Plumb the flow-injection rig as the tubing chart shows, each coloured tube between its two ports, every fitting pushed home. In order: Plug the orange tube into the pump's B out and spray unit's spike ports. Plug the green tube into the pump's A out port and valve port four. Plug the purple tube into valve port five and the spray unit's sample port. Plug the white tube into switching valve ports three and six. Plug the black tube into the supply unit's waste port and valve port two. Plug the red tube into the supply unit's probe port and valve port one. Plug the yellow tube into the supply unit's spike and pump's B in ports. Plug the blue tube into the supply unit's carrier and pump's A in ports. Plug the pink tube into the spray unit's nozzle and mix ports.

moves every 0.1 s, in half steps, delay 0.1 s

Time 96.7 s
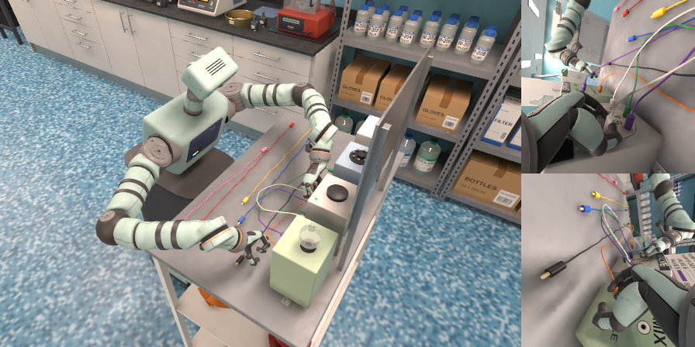C544 R501705380542587473554500584012t515522591i515557591m505536562e404681387 L544696427533589469568500573001t518470590i516451591m505462552e540663529

Lt500501500i501500500
Lt500501500i500499500
Lt500502500i500498500
Lt500502500
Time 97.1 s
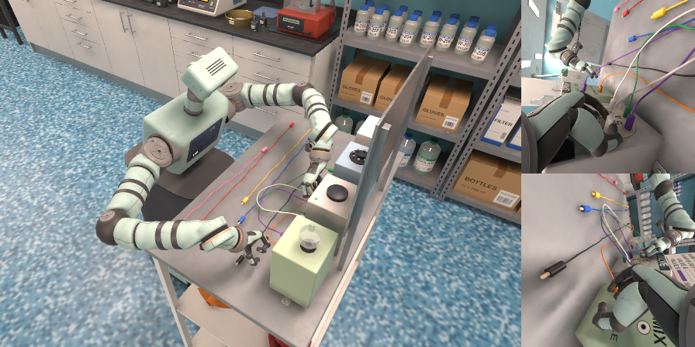C544 R502705380542587473554500584012t515522591i515557591m505536562e403681387 L544696427533589469568500573004t518472590i516449592m505462552e540663529

Lt500504500i500497499
L498498504i500497499
Lt500502500i499497500
Lt499501500m500501504
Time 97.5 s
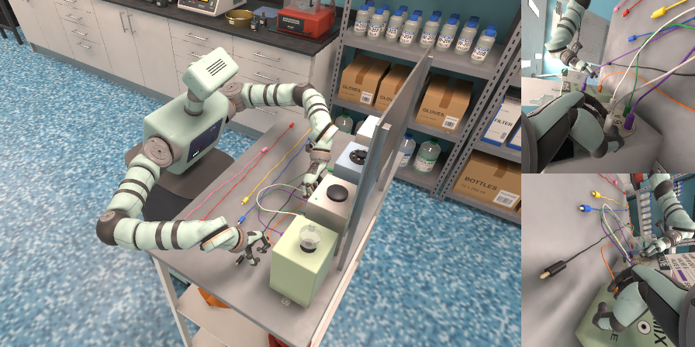C544 R502705380542587473554500584012t515522591i515557591m505536562e403681387 L544696427533589469568500573009t518476590i516446591m505462552e540663529

R498494504 L498494504t498503500i499497500m500500505
R494484506 L492482508t497503500i499498500m500500506
R488474510 L483472515m500500505
R482472513500504500500 L485474526500494500500m500500504
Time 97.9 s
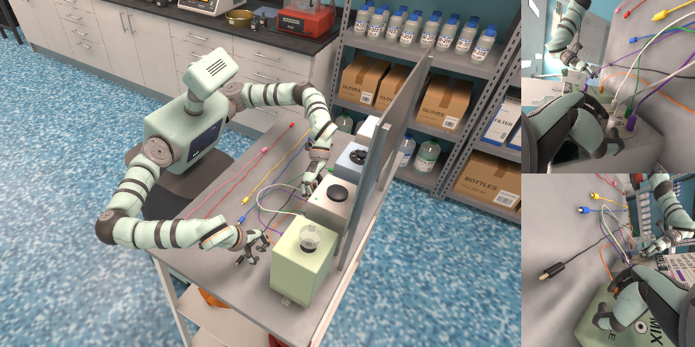C544 R501704380542587473554500584012t515522591i515557591m505536562e403680388 L543694428533589469568500573012t516478590i515443591m505463558e540662529

R481474515500510500500 L491482534500488500500m500501504
R486484514500516500500 L499494544500482500500t499500500
R488494510500522500500 L506504556500476500500
R486500510500528500500 L510512566500470498500e502466558
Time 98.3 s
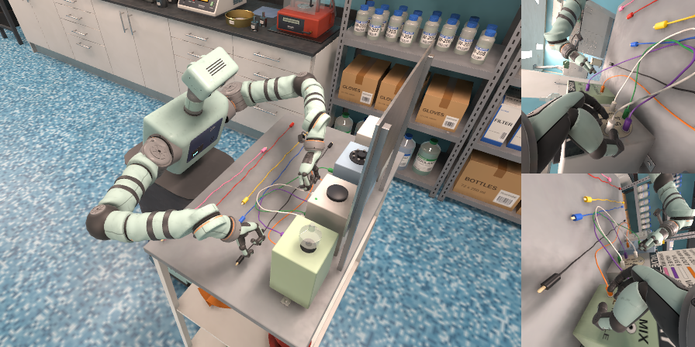C544 R497700382539587469562500578012t515522591i515557591m505536562e398676389 L542692436537589473559500580012t515478590i514443591m505464562e541657537

R486500512500532500500 L510514572500466498500
R484498511500532500500 L508512576500464500500
R484498511500530500500 L510512576502462500500
R486500512500532500500 L512514574502462500500
